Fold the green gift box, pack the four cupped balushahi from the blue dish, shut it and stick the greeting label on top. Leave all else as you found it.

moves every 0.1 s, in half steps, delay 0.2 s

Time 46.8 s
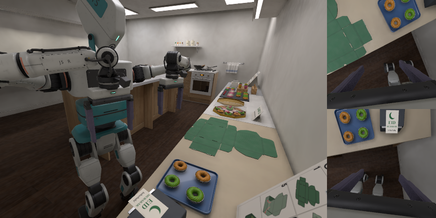C520 R456573371500600500428500431128e387517344 L510573437500600500427500431128e532517509

hold
B500500501
B500500505
B499500511
B499500517
B498500523
B498500528
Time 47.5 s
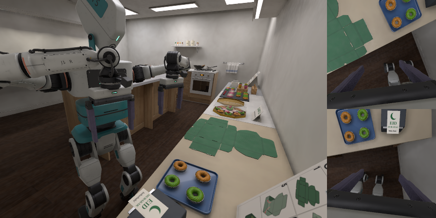C520 R457573372500600500429500430128e389517344 L510573439500600500429500430128e531517511

R501500501 B498500533
L500500503 B498500538
B497500543
B497500548
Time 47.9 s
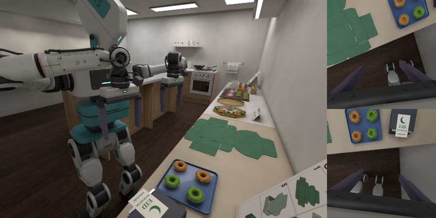C520 R465573378500600500435500424128e398517344 L512573449500600500435500424128e526517522

B496500552
B496500556
B496499560
B496499565
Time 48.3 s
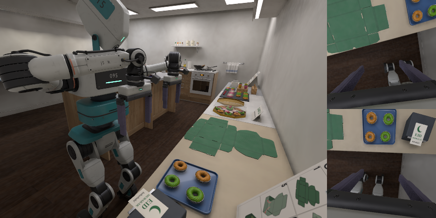C520 R476573388500600500446500416128e415517345 L512573465500600500446500416128e516517540

B495500568
R501500501 B495500571
L500500503 B495500574
B495500577
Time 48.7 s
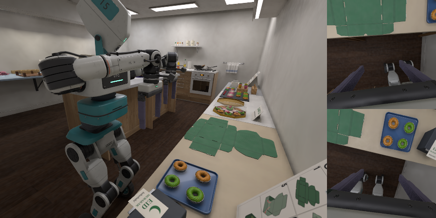C520 R489573405500600500464500407128e438517351 L509573487500600500463500407128e499517561

B495500579
B495499581
B494499583
B494499584
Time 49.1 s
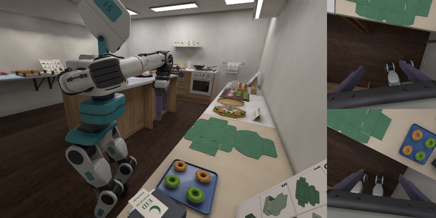C520 R500573428500600500486500401128e462517364 L500573513500600500486500401128e473517583

B494500585
B494500586
B494500586
B495499585
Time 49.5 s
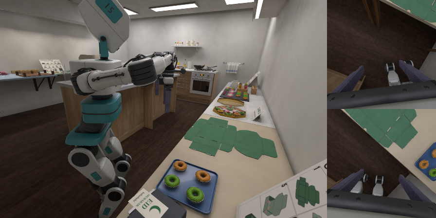C520 R505573455500600500512500401128e485517383 L484573538500600500511500401128e440517598

B495499585
B494499584
B494500583
B495500581
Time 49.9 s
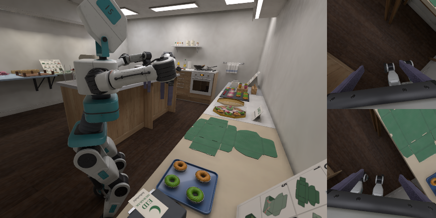C520 R503573483500600500537500407128e502517409 L461573557500600500537500407128e403517604

B495500579
B495500576
B495499574
B495499571
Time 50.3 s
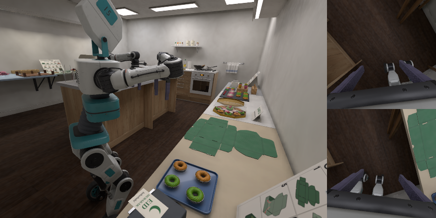C520 R494573509500600500559500419128e512517436 L436573570500600500559500419128e368517601

B495500568
B496500564
L500500500 B496500560
B496500556
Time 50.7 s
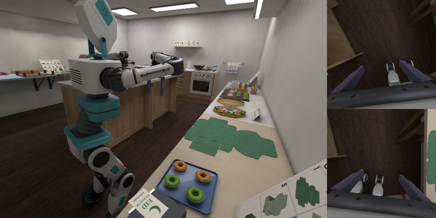C520 R482573528500600500575500434128e515517462 L411573576500600500575500434128e338517592

B497500552
B497500547
B497500542
R501500499 B497500537
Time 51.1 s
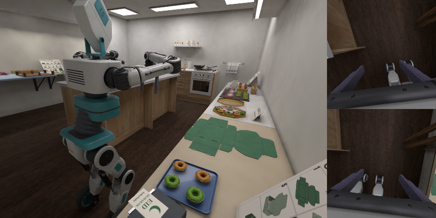C520 R469573542500600500585500448128e513517482 L391573577500600500585500448128e317517579

B498500533
L503500500 B498500527
B499500522
B499500516
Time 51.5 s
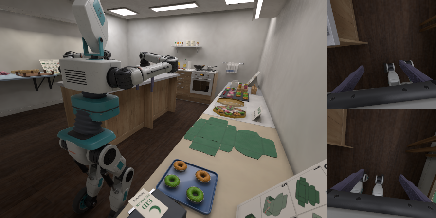C520 R459573550500600500591500458128e510517496 L378573575500600500591500458128e303517569

R501500499 B499500511
hold
B501500499
B504499492
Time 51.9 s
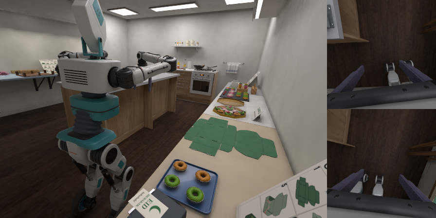C520 R455573553500600500593500463128e508517501 L372573574500600500593500463128e298517564

L501500501 B508499484
B511500477
B514500470
R500500500 B517500463
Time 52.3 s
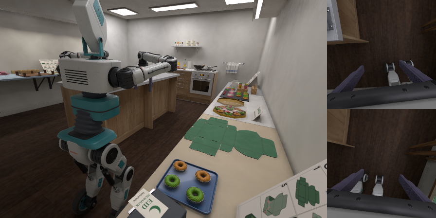C520 R457573553500600500592500461128e510517500 L375573576500600500592500461128e301517568

L503500500 B521499456
B524499450
R503500500 B526499445
R501500499 B528498439
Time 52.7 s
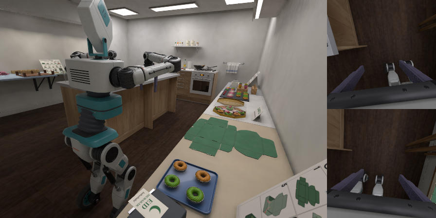C520 R469573551500600500587500451128e516517493 L391573583500600500587500451128e316517583

B531498434
B533498430
B535498426
B536497423
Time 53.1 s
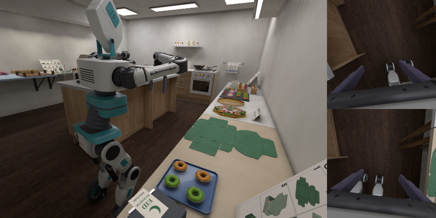C520 R490573546500600500577500436128e524517480 L418573592500600500577500436128e345517606

R501500499 L501500499 B537497420
B538497419
B539497417
B539497417
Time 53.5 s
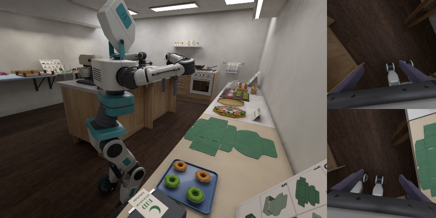C520 R513573534500600500560500420128e532517462 L454573595500600500560500420128e386517626

L501500499 B539497417
B539497417
B538497418
B537497421
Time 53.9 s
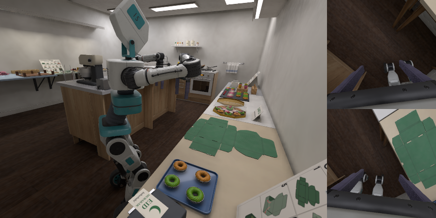C520 R535573515500600500538500407128e535517441 L493573590500600500538500407128e435517636

B536498424
B534498427
B532498430
B530498435
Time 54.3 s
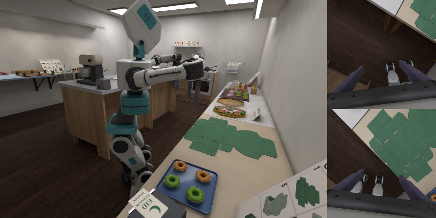C520 R550573493500600500514500401128e532517421 L528573575500600500514500401128e483517634

B528498440
L499500501 B526499446
B523499452
B520499458
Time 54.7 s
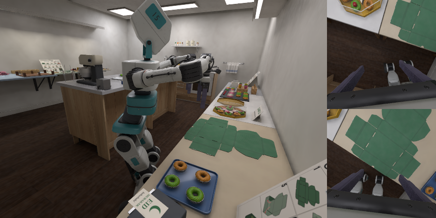C520 R559573472500600500494500400128e526517405 L553573557500600500494500400128e521517624

R499500501 B516499464
B513500471
R500500503 B510500479
L500500503 B507500486
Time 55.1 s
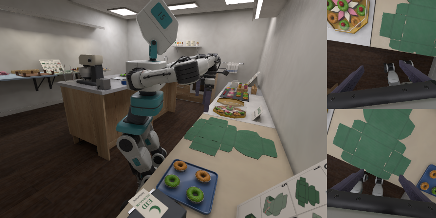C520 R562573457500600500481500402128e521517395 L568573542500600500481500402128e544517613

L500500503 B503500493
hold
hold
hold
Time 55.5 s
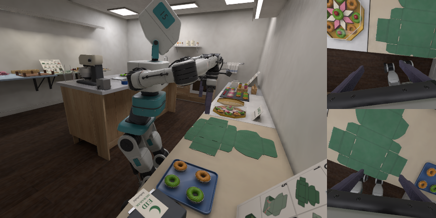C520 R563574452500600500477500403128e519517392 L572573537500600500476500403128e552517609

hold
hold
L497500497499500501500
L495504491497498503500
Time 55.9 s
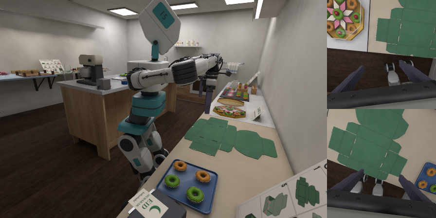C520 R563573452500600500477500403128e519517392 L572573537500600500476500403128e552517609

L491506484493496504500
L484508477490494507500
L477510469487492509500e499500501
L474512462484490512500e497498503
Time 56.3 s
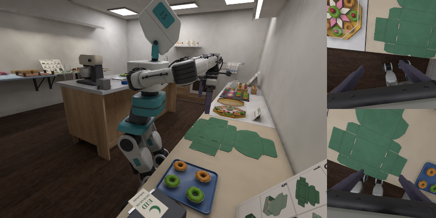C520 R563573452500600500477500403128e519517392 L571574535498600496478496402128e552517609

L471512453479486516500e499502501
L466510447476482519500e498508504
L460506441475480523500e498508504
L458502436473478524500e498508504
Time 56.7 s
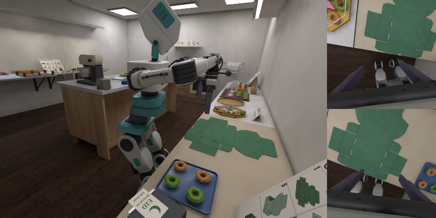C520 R563573452500600500477500403128e519517392 L565576525489598483489481402128e552518609

L458496430472474528500e498508504
L457488426470468533500e497508506
L460480423470464538500e497512508
L467472422470460541500e497512508
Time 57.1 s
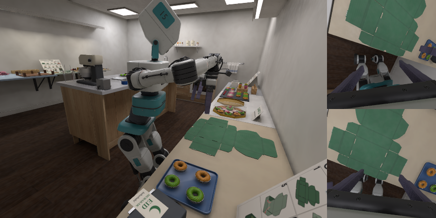C520 R563573452500600500477500403128e519517392 L556576511476589461512462408128e552519610

L476466422469456547500e495510510
L487460423469452549500e495514510
L502456428472448552500e495514510
L519454434473444557500e494510511
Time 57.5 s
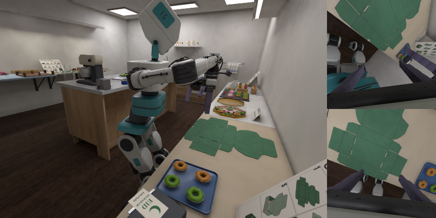C520 R563573452500600500477500403128e519517392 L549570494467567434552454428128e551521611

L540452442473438562500e492512512
L565444452474434567500e492512512
L587434467473436565500e491504511
L597422482472442558500e489496512
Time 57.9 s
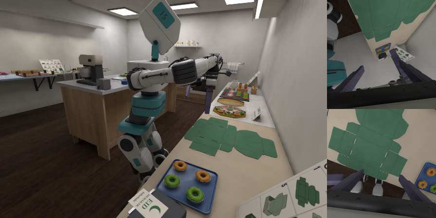C520 R563573452500600500477500403128e519517392 L555560480479539410592476468128e550523613

L600414491475448553500e493490507
L604416492475448555500e499484499
L609436493476442565500
L611472497479438573500
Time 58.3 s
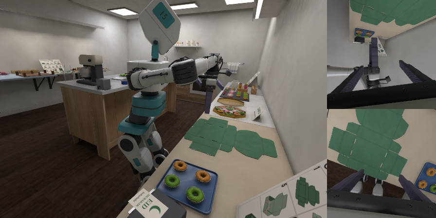C520 R563573452500600500477500403128e519517392 L576543476508517402598518511128e549522614

L600502504484438574500e520488474
L588526517485438573500e518482470
L575544529487436569500e517480471
L563560540490434566500
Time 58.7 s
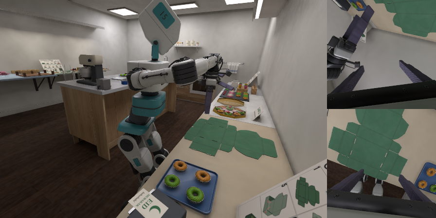C520 R563573452500600500477500403128e519517392 L599539477543518412561567543128e551518610

L553570552491432565500
L543580566491428568500e517484465
L536586578488422570500e516482464
L529584579485418570500e516484464
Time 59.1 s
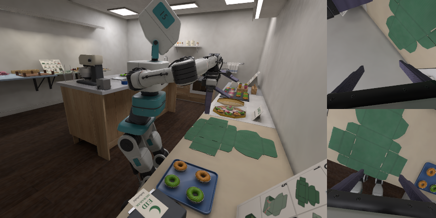C520 R563573452500600500477500403128e519517392 L612552487568540438495586551128e555515603

L519576572481420566500e516492464
L508566560479424563500e514494468
L496556549479426560500e513496472
L484546539479430554500e511498474
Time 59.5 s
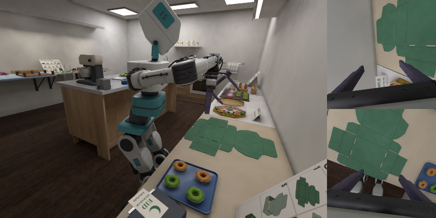C520 R563573452500600500477500403128e519517392 L617570503566570472432571516128e559512596

L475540528482434549500e510498475
L468532521485438546500e510498475
L464524514488442543500e508498476
L461516508491448541500e508500479
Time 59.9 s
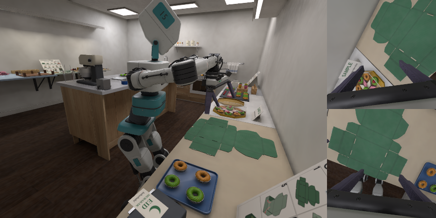C520 R563573452500600500477500403128e519517392 L613579511544589488414538465128e561512591

L462510502493452536500e507498481
L463506498493458534500e506500483
L466502496494462529500e505500485
L468498494496468525500
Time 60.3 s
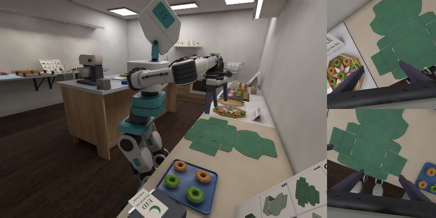C520 R563573452500600500477500403128e519517392 L605582512519598494428510431128e563512586

L472496493498474521500
L476496495498478518500
L482496495498484515500
L487496495499488511500
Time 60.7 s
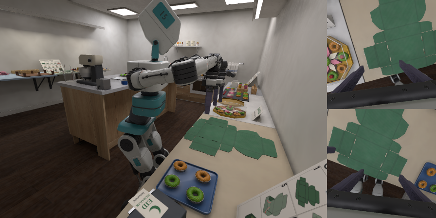C520 R563573452500600500477500403128e519517392 L598582511503600493446495416128e564512584

L492498497501492507500
hold
hold
R500512500500500500460 L501512501499502499460
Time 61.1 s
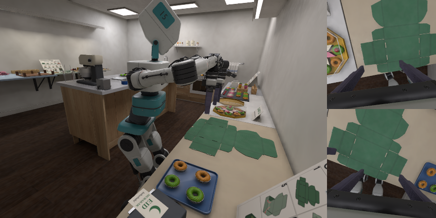C520 R563573452500600500477500403128e519517392 L596581510496600493453491412128e564512582

R503524497500500500460 L503524500500500500460
R511538482501504499460 L519534494500500500460
R522546464503508500500 L536538486e510514475
R528548456504510499500 L542540484500500500460
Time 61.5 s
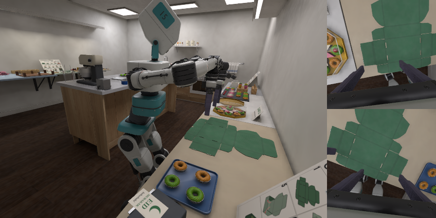C520 R563577452500600500476500403128e519518392 L596585510496600492453491412127e565514582

R530548456503510497460 L543540482500500500460
R528548459503510497460 L542540484499500499460
R528548459501510499460 L545540484500500497474
R529548458501510499460 L545538484
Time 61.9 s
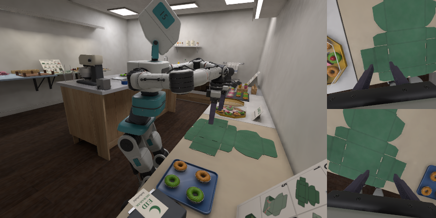C520 R569587443501600503469503405088e517524388 L606593507495600492453491412047e567518575

R529548458503510497471 L542540484
R526548457503510497500 L543540485499502499500
R528548459503510497500e495518494 L545540484
R529548458503510497500e496518496 L543538482
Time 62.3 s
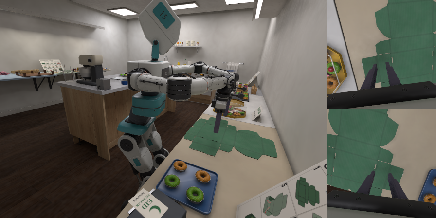C520 R575598434502600505462505408048e515530385 L615602503495600492453491412032e570525567

R529548458503510497500e499518496 L542540484
R526548460501510499500 L535538488
R521544467501508499500 L526534490
R514538479 L514530495
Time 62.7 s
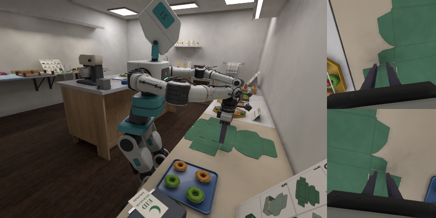C520 R582609424503600507455508411032e513534384 L624611500495600492452491413032e570533555

R506532492501502499500 L506526497
R501528499 L503522500
R500524500 L501522499
R500514500
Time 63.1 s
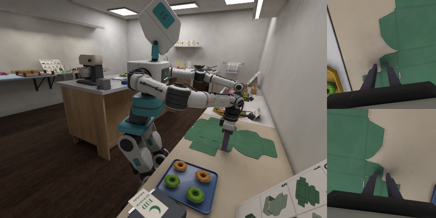C520 R584617421504600508453509412032e514539384 L627617499496600492452491413032e569538548

L500504500
R500502500
hold
hold
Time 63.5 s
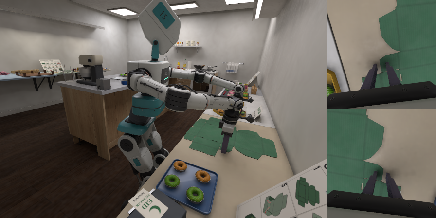C520 R584619421504600508453509412032e514540385 L627619499496600492452491413031e569540547

hold
R500504500 L500504500
R500506500 L500506500
L500508500
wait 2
R507504510 L495504491
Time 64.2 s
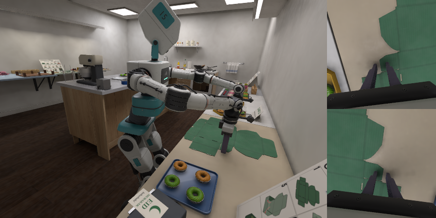C520 R584619421504600508453509412032e514540385 L627619499497600492452491413031e569540547

R510502518 L491502484
R513502520 L490500480
R509502516 L491500481
R507498510 L496498490
